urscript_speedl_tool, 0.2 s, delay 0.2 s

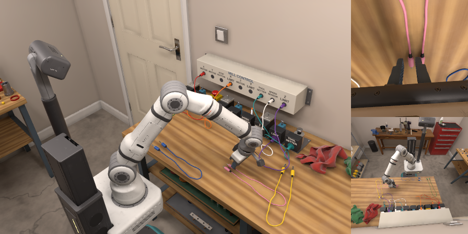R 176 1072 1078, -25 93 28, -74 0 -67, 22. Base. Camera 1110, -5 59 81, 100 9 0

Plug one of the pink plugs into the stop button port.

speedl(in_tool([-0.014, 0.000, 0.044, 0.00, 0.00, 0.00]), a=5)
rq_move(204)
set_base([0.000, 0.000, 0.00])
